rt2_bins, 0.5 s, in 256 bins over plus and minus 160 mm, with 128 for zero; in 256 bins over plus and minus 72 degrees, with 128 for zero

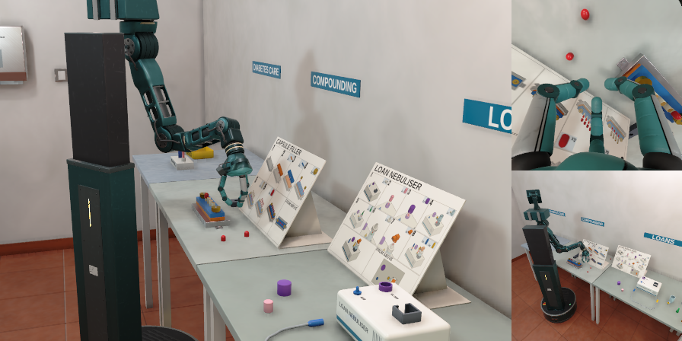R 71 -452 101, 0 1 -100, 41 91 1, 28, tips 0 -22 152, 20 11 153, -19 11 153. Base. Camera -1369 -1661 655, 76 60 -23, 62 -79 0

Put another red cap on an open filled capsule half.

0 111 84 95 127 128 119 207 128 128 128 128 128 128 128 128 128 128 128 128
